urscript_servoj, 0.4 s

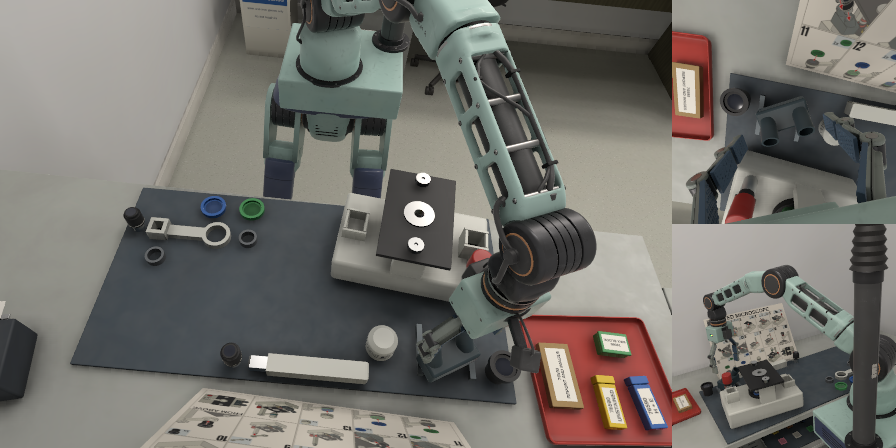R joints -24 53 0 59 0 69 -3, 617 264 127, -1 -1 -100, 45 -89 0, 114. Torso joints 358. Base. Camera 862 56 767, -56 -1 -83, -9 99 5
servoj([-0.4227, 0.9197, 0.0034, 1.0263, -0.0067, 1.2029, -0.0448])
rq_move(45)
set_torso([0.358])
set_base([0.000, 0.000, 0.0000])

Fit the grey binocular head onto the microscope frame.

servoj([-0.4192, 0.9375, 0.0098, 1.0395, -0.0132, 1.1692, -0.0782])
